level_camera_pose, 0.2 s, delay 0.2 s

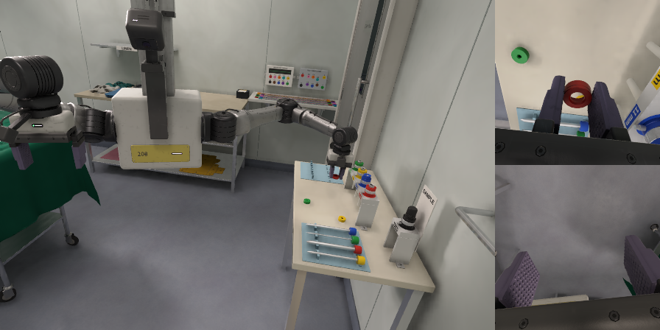R -395 280 549, 0 100 0, -98 0 -19, 94. L 414 527 1066, 0 100 0, 99 0 -16, 29. Base. Camera 1464, 3 43 90, 100 -7 0
R401570387500600500402500481094 L603632517500600500599500484029 B500500500

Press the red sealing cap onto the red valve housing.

L613617498500600500599500484000
